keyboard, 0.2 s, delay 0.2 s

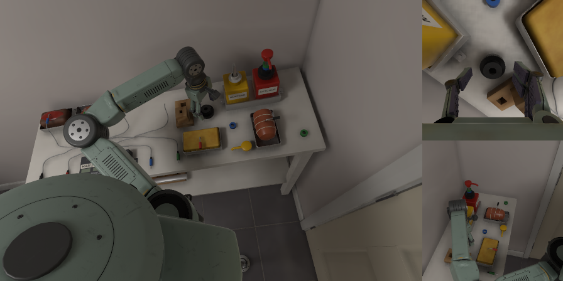R -148 788 517, 0 100 0, -57 0 -82, 82. Base. Camera 837, -14 90 42, 99 16 0

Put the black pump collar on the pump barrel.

> f6 x13
